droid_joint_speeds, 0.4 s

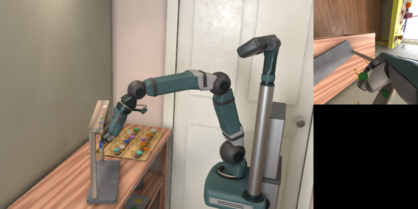R joints -38 10 87 46 -85, 536 331 249, 71 -21 -67, -17 88 -45, 16, tips 15 25 124, 15 67 125, 7 44 69. Torso joints 468. Base. Camera -97 1491 798, 32 -90 -30, -94 -34 3

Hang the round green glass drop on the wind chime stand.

[0.00, -0.06, 0.14, -0.20, -0.06, 0.99, 0.000, 0.000, 0.000, 0.000, 0.000, 0.000, 0.000, 0.000, 0.000, 0.000, 0.000, 0.000, 0.000]
